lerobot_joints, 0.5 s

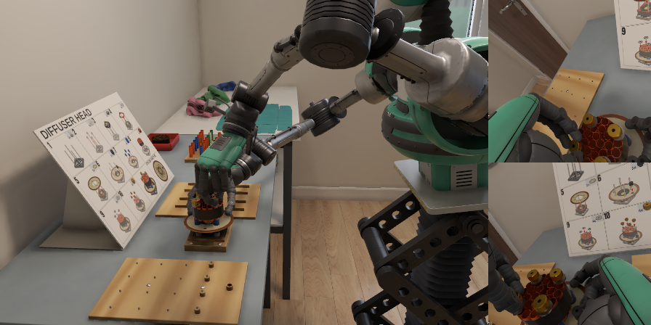R joints 54 34 -70 102 24 -27 102, 526 92 878, 2 86 -50, 100 -1 2, 47, tips 18 5 124, 15 89 125, 6 44 74, -10 40 66, -21 39 59. L joints 128 25 -128 107 81 -83 130, 506 137 931, -1 0 -100, -60 -80 0, 7, tips 15 -34 124, 24 -57 125, 6 -56 124, -9 -41 57, -21 -40 52. Torso joints 233. Base. Camera 375 927 1296, 8 -94 -34, -100 -8 -2
{"right_j1.pos": 54.0, "right_j2.pos": 33.8, "right_j3.pos": -70.4, "right_j4.pos": 102.1, "right_j5.pos": 24.2, "right_j6.pos": -26.9, "right_j7.pos": 102.4, "right_grip.pos": 48, "right_thumb_x.pos": 18.0, "right_thumb_y.pos": 4.8, "right_thumb_z.pos": 123.8, "right_index_x.pos": 14.6, "right_index_y.pos": 89.2, "right_index_z.pos": 125.1, "right_middle_x.pos": 6.2, "right_middle_y.pos": 43.6, "right_middle_z.pos": 74.0, "right_ring_x.pos": -9.5, "right_ring_y.pos": 39.8, "right_ring_z.pos": 66.2, "right_little_x.pos": -21.3, "right_little_y.pos": 39.3, "right_little_z.pos": 59.3, "left_j1.pos": 128.5, "left_j2.pos": 24.6, "left_j3.pos": -128.0, "left_j4.pos": 107.3, "left_j5.pos": 81.5, "left_j6.pos": -83.3, "left_j7.pos": 130.5, "left_grip.pos": 8, "left_thumb_x.pos": 14.8, "left_thumb_y.pos": -33.9, "left_thumb_z.pos": 124.1, "left_index_x.pos": 24.1, "left_index_y.pos": -56.6, "left_index_z.pos": 125.0, "left_middle_x.pos": 6.5, "left_middle_y.pos": -56.2, "left_middle_z.pos": 124.0, "left_ring_x.pos": -9.4, "left_ring_y.pos": -40.8, "left_ring_z.pos": 57.4, "left_little_x.pos": -21.3, "left_little_y.pos": -40.2, "left_little_z.pos": 52.1, "t1.pos": 233.4, "forward.pos": 0.0, "left.pos": 0.0, "turn_left.pos": 0.0}

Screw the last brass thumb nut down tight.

{"right_j1.pos": 54.1, "right_j2.pos": 33.8, "right_j3.pos": -70.7, "right_j4.pos": 101.8, "right_j5.pos": 24.7, "right_j6.pos": -27.1, "right_j7.pos": 102.3, "right_grip.pos": 49, "right_thumb_x.pos": 16.7, "right_thumb_y.pos": 4.6, "right_thumb_z.pos": 124.0, "right_index_x.pos": 12.1, "right_index_y.pos": 88.9, "right_index_z.pos": 124.7, "right_middle_x.pos": 6.2, "right_middle_y.pos": 43.6, "right_middle_z.pos": 74.1, "right_ring_x.pos": -9.5, "right_ring_y.pos": 39.8, "right_ring_z.pos": 66.1, "right_little_x.pos": -21.1, "right_little_y.pos": 39.3, "right_little_z.pos": 58.9, "left_j1.pos": 126.0, "left_j2.pos": 51.0, "left_j3.pos": -125.3, "left_j4.pos": 119.5, "left_j5.pos": 64.4, "left_j6.pos": -50.6, "left_j7.pos": 66.4, "left_grip.pos": 0, "left_thumb_x.pos": 15.7, "left_thumb_y.pos": -47.8, "left_thumb_z.pos": 119.9, "left_index_x.pos": 22.7, "left_index_y.pos": -51.5, "left_index_z.pos": 122.8, "left_middle_x.pos": 5.8, "left_middle_y.pos": -53.2, "left_middle_z.pos": 122.2, "left_ring_x.pos": -10.0, "left_ring_y.pos": -42.4, "left_ring_z.pos": 55.9, "left_little_x.pos": -21.5, "left_little_y.pos": -41.9, "left_little_z.pos": 50.5, "t1.pos": 233.1, "forward.pos": 0.1, "left.pos": -0.1, "turn_left.pos": 0.0}
